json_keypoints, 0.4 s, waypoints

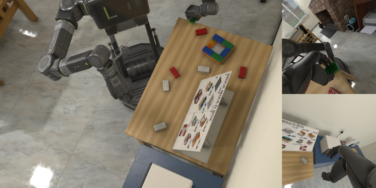R 507 -82 449, 0 0 -100, 97 26 0, 54, tips 15 12 124, 23 81 125, 6 81 125, -10 40 66, -22 39 59. L 33 390 60, 0 -1 -100, 80 59 0, 25, tips 15 -28 124, 23 -68 125, 5 -68 125, -10 -42 57, -22 -42 51. Base. Camera 1061 42 1801, -36 -4 -93, 27 95 -15
{"right": {"points": [506.4, -81.7, 569.3, 470.9, -91.6, 449.2, 542.8, -72.5, 449.4], "thumb": [14.8, 12.0, 124.3], "index": [23.5, 81.3, 125.1], "middle": [5.8, 81.3, 125.3], "ring": [-9.8, 40.2, 66.0], "little": [-21.6, 39.4, 59.4]}, "left": {"points": [32.1, 391.6, 179.8, 50.9, 403.9, 59.7, 14.4, 377.0, 59.8], "thumb": [15.5, -27.8, 124.0], "index": [23.2, -68.4, 125.2], "middle": [5.0, -67.8, 125.1], "ring": [-10.4, -41.6, 56.7], "little": [-21.9, -41.7, 51.0]}, "base": [0.0, 0.0, 0.000]}

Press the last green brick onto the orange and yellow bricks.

{"right": {"points": [509.9, -79.3, 567.3, 474.2, -89.5, 447.3, 545.8, -70.4, 447.3], "thumb": [15.3, 11.8, 124.2], "index": [23.5, 81.5, 125.1], "middle": [6.1, 81.0, 125.0], "ring": [-9.9, 40.2, 65.8], "little": [-21.7, 39.5, 59.3]}, "left": {"points": [123.1, 394.4, 187.4, 136.2, 401.0, 67.3, 109.7, 385.4, 67.5], "thumb": [18.6, -61.6, 109.9], "index": [21.3, -49.6, 119.2], "middle": [4.9, -50.1, 118.1], "ring": [-10.6, -41.7, 56.6], "little": [-21.6, -41.7, 50.7]}, "base": [-0.1, -0.1, 0.000]}
